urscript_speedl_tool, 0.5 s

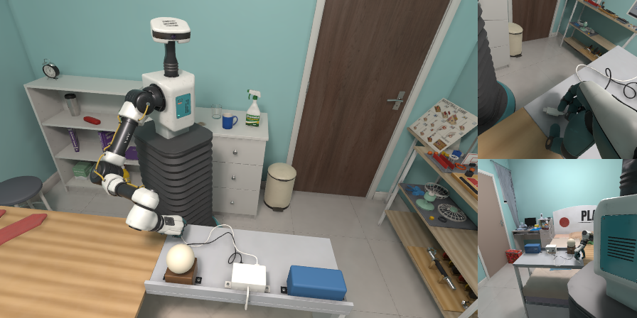R -217 822 712, -11 95 28, 93 -1 37, 12, tips 17 28 106, 17 67 108, 6 43 74, -10 40 66, -22 39 59. Base. Camera 842, 3 54 84, 100 -6 0

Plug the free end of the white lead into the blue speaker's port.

speedl(in_tool([-0.002, 0.033, 0.037, -0.01, 0.00, 0.03]), a=5)
rq_move(223)
set_thumb([0.000, 0.000, 0.000])
set_index([0.000, 0.000, 0.000])
set_middle([0.000, 0.000, 0.000])
set_ring([0.000, 0.000, 0.000])
set_little([0.000, 0.000, 0.000])
set_base([0.000, 0.000, 0.000])
